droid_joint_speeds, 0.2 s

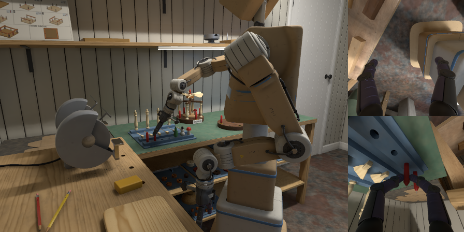R joints 81 15 -112 72 -42 -24 43, 547 -146 851, 49 10 -87, -19 98 0, 9, tips 0 -12 145, 0 14 146. L joints -34 -7 0 115 30 -78 56, 130 291 704, 0 0 -100, 0 -100 0, 126, tips 0 75 146, 0 -74 147. Torso joints 558. Base. Camera -58 967 1263, 39 -89 -24, -92 -40 -1

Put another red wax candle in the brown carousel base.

[0.05, 0.02, 0.04, 0.08, -0.08, -0.01, 0.05, 1.00, 0.000, 0.000, 0.000, 0.000, 0.000, 0.000, 0.00, 0.00, 0.00, 0.00, 0.00, 0.00, 0.00, 0.00, 0.000, 0.000, 0.000, 0.000, 0.000, 0.000, 0.000, 0.000, 0.000, 0.00]
